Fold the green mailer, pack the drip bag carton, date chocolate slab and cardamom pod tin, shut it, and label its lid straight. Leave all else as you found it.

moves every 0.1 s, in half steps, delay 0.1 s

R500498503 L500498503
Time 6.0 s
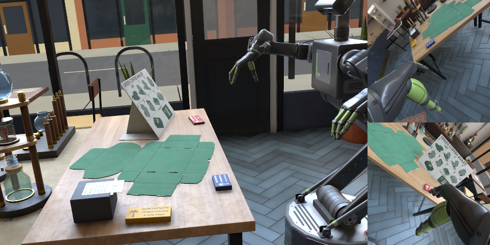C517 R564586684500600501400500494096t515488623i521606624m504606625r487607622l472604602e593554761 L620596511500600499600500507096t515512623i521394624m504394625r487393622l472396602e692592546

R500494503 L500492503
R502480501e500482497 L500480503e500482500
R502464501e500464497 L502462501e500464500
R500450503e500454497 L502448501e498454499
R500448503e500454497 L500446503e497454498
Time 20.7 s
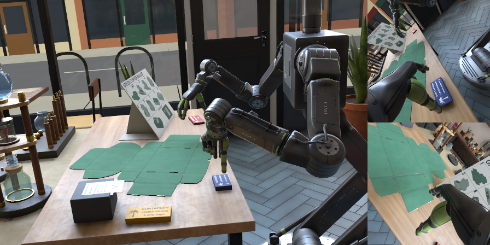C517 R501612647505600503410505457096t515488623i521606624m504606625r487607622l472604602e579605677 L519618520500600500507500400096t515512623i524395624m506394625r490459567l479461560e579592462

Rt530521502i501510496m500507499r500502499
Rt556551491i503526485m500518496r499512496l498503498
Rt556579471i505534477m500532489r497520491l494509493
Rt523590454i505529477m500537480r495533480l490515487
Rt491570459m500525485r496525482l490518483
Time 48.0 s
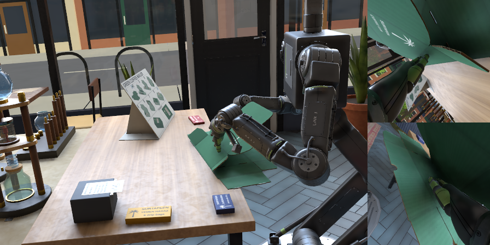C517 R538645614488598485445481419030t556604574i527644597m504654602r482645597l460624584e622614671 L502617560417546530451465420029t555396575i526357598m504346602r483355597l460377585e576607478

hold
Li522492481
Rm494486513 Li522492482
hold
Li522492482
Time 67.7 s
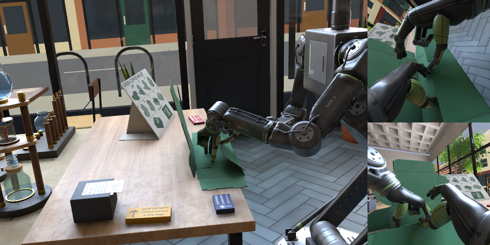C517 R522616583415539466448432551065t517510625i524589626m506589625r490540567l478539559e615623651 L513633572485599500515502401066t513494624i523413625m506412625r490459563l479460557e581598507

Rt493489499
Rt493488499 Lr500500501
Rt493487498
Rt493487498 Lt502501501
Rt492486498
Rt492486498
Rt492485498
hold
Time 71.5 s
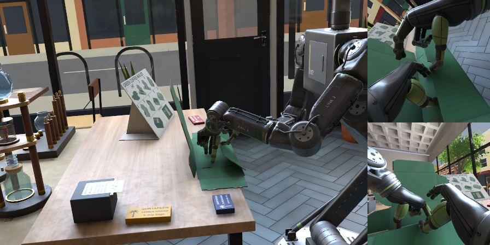C517 R521616583415539466448431551070t515504621i524589626m506589625r490540567l478539559e615623651 L513633572485599499515502401066t514494624i523413625m506412625r490459564l479460558e581598507

R533476493532490484500 L501518496
R543476490533490483500t498497500 L501516496
R546484490533490483500t500499500e509502505
R546494490531492483500t502500500e506502502
R545506491529494485500t505505502
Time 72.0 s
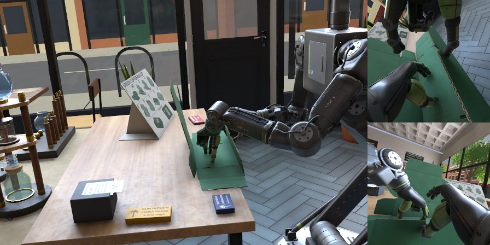C517 R532611581425560473434429525079t508495620i524589626m506589625r490540567l478539559e618624652 L513633572485599499516502401066t514494624i524413625m506412625r490459564l479460558e581598507

R543514490528496484500t507509504
R537518491525498487500t506509504
R530520490522498492500t503505502
R516514495514498495500t501502501
hold
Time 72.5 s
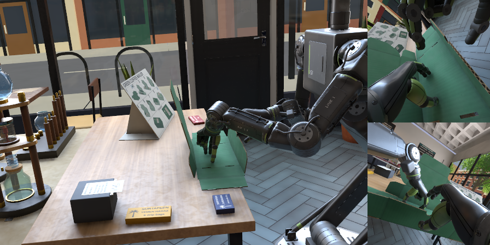C517 R542615579433573486426433508070t515504624i524589626m506589625r490540567l478539559e621624650 L513633572485599499516502401066t514494624i524413625m506412625r490459564l479460558e581598507

hold
R499500502
hold
hold
R497500500
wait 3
R493506542523492483500e481494531
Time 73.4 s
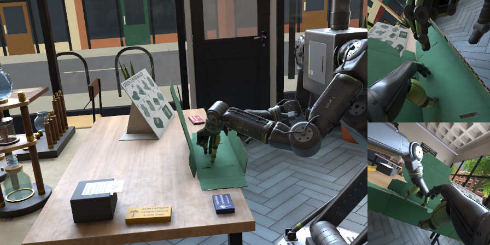C517 R543616579433573487426433506070t515504625i524589626m506589625r490540567l478539559e622624650 L513633572485599499516502401066t514494624i524413625m506412625r490459564l479460558e581598507

R486514583546484467500e461488561
R486516600555480462500e446480570
R487516599556480460500e441476563
R488516597555478459500e440470557
R489516595555478459500e440466555
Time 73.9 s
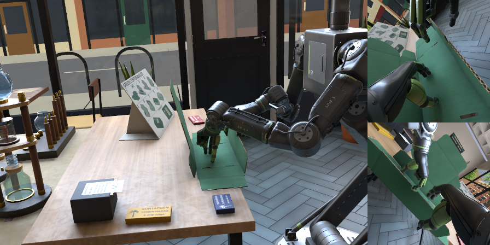C517 R540621605461590518411468467070t515504625i524589626m506589625r490540567l478539559e608619667 L513633572485599499516502401067t514494624i524413625m506412625r490459564l479460558e581598507

R488518594556480460500e444462550
R487518589548484461500e453464542
R487516559512504471500
R487514523474528485500
R489512504456542491500
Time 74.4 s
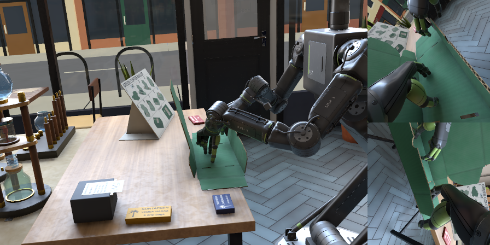C517 R538626624487593536408502462070t515504625i524589626m506589625r490540567l478539559e601613675 L513633572485599499516502401067t515494624i524413625m506412625r490459564l479460558e581598507

R490512503453544492500
R489512504453542492500
R489512507456538494500
R495506504474524498500
R497502500493510499500
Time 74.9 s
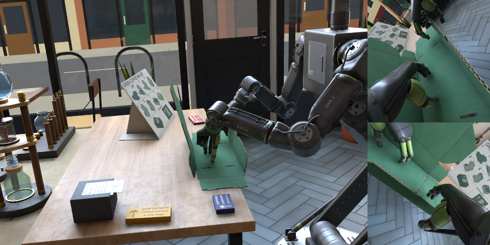C517 R536629624500600500400500495070t515504625i524589626m506589625r490540567l478539559e610618670 L513633572485599499516502401067t515494624i524413625m506412625r490459564l479460558e581598507

R498498499500502500500
hold
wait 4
R500498497
hold
hold
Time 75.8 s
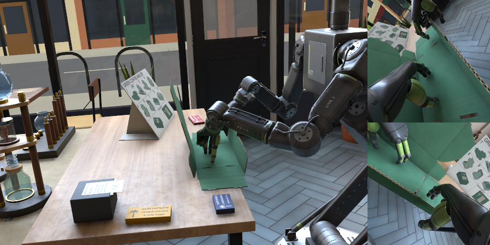C517 R536629624500600500400500496070t515504625i524589626m506589625r490540567l478539559e609618669 L513633572485599499516502401067t515494624i524413625m506412625r490459564l479460558e581598507

hold
R479498501
R456498501
R448496502
R447496500497500500500
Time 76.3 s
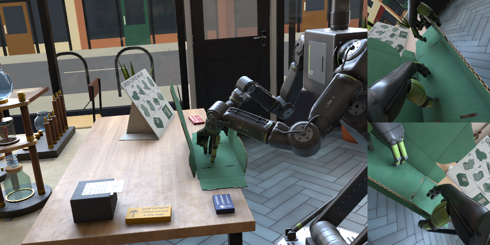C517 R529629624500600500400500496070t515504625i524589626m506589625r490540567l478539559e604617668 L513633572485599499516502401067t515494624i524413625m506412625r490459564l479460558e581598507

R443498489489500501500
R441500475482500501500
R451500459477500500500t501502500
R469500448477500500500
R489500446477500500500t502503500
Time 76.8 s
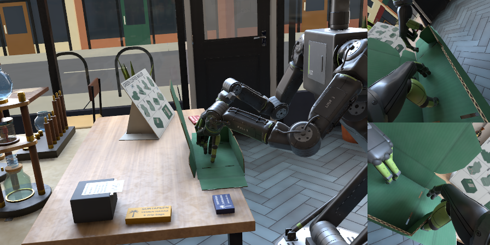C517 R516629616501599484400500496072t513502624i524589626m506589625r490540567l478539559e597616661 L513633572485599499516502401067t515495624i523413625m506412625r490459564l479460558e581598507

R502502448477500500500t503504500
R515502451
R526502457496502499500e508506493
R531502466t503500500e509504502
R526504480
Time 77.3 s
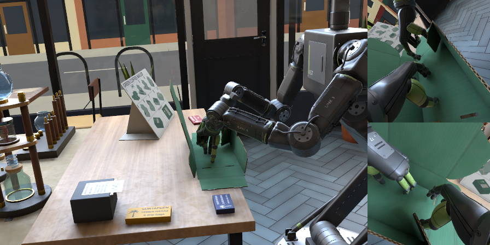C517 R519629604501597474400500496067t515507624i524589626m506589625r490540567l478539559e598618657 L513633572485599499516502401067t515494624i524413625m506412625r490459564l479460558e581598507

R517504488
Rt501498500
Rt501497500
hold
Rt500497500
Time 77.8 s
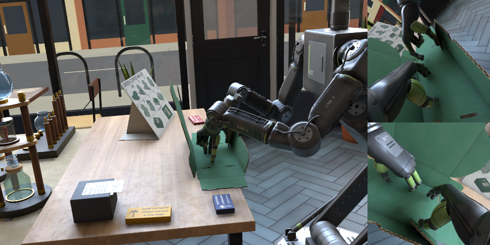C517 R522630602501597474400500496068t516506624i524589626m506589625r490540567l478539559e600619657 L513633572485599499516502401067t515494624i524413625m506412625r490459564l479460558e581598507

R500498500t500497500
Rt499497500
hold
hold
R496498505
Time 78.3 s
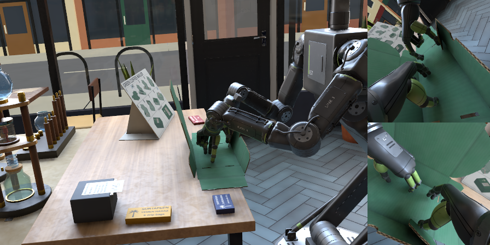C517 R522630602501597474400500496070t516504625i524589626m506589625r490540567l478539559e600619657 L513633572485599499516502401067t515494624i524413625m506412625r490459564l479460558e581598507

R475496529t499499500
R456494557499500502500
R468494571490500500500
R488498574483498499500t500501500
R486500573486492499500
